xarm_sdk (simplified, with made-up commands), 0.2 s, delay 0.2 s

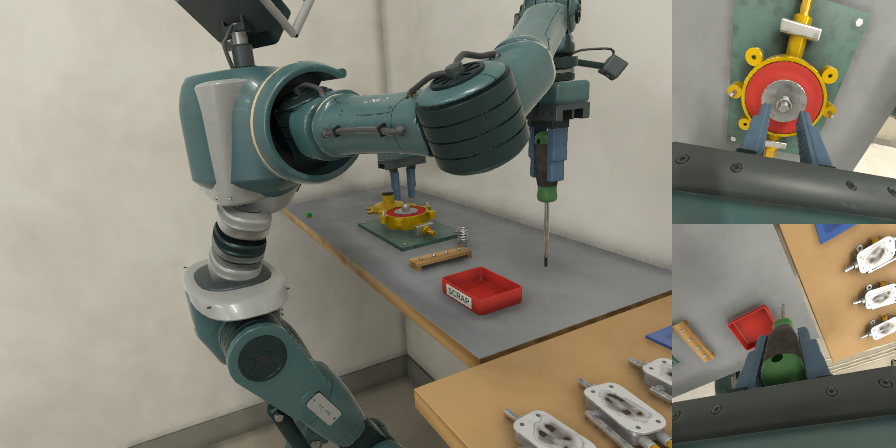R 320 -418 230, -2 -1 -100, -32 -95 2, 32. L 414 80 99, 0 -1 -100, -99 10 0, 30. Base. Camera -234 -866 380, 41 87 -29, 88 -45 -11
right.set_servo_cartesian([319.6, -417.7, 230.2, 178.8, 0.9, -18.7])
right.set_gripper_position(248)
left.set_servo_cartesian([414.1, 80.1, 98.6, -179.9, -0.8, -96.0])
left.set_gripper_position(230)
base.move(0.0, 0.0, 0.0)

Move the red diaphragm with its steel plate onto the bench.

right.set_servo_cartesian([319.3, -417.7, 229.6, 178.8, 0.9, -18.7])
right.set_gripper_position(0)
left.set_servo_cartesian([413.8, 80.2, 93.0, -179.9, -0.7, -96.0])
base.move(-0.1, 0.0, 0.0)
